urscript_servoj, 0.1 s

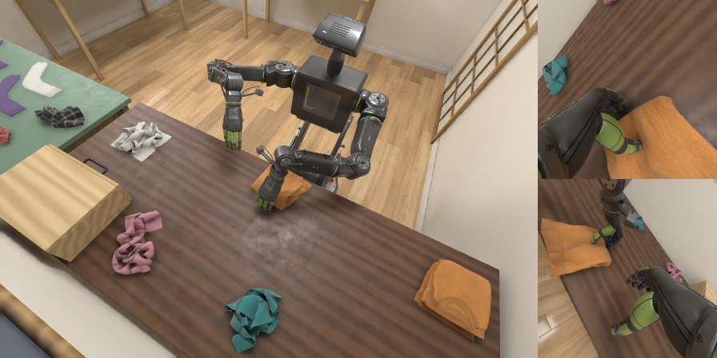R joints 84 66 -60 119 85 -79 24, 441 -228 140, 0 0 -100, 87 50 0, 86, tips 15 -3 125, 21 97 125, 4 97 125, -12 98 121, -28 97 106. L joints 79 9 -67 73 56 -91 46, 561 -12 29, -25 4 -97, -95 18 25, 69, tips 15 -5 125, 21 -89 126, 4 -89 125, -12 -90 121, -28 -92 108. Torso joints 247. Base. Camera 1017 191 886, -51 -23 -83, -48 88 5
servoj([1.4669, 1.1448, -1.0418, 2.0847, 1.4873, -1.3793, 0.4150]) # right
rq_move(27) # right
set_thumb([0.015, -0.003, 0.125]) # right
set_index([0.021, 0.097, 0.125]) # right
set_middle([0.004, 0.097, 0.125]) # right
set_ring([-0.012, 0.098, 0.121]) # right
set_little([-0.028, 0.097, 0.106]) # right
servoj([1.3717, 0.1516, -1.1755, 1.2731, 0.9768, -1.5829, 0.8096]) # left
rq_move(71) # left
set_thumb([0.015, -0.005, 0.125]) # left
set_index([0.021, -0.089, 0.126]) # left
set_middle([0.004, -0.089, 0.125]) # left
set_ring([-0.012, -0.090, 0.121]) # left
set_little([-0.028, -0.092, 0.108]) # left
set_torso([0.247])
set_base([0.000, 0.000, 0.0000])

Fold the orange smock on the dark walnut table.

rq_move(26) # right
set_thumb([0.015, -0.004, 0.124]) # right
set_index([0.021, 0.098, 0.125]) # right
set_middle([0.004, 0.098, 0.125]) # right
set_little([-0.028, 0.098, 0.106]) # right
servoj([1.3671, 0.1553, -1.1767, 1.2781, 0.9748, -1.5808, 0.8112]) # left
rq_move(70) # left
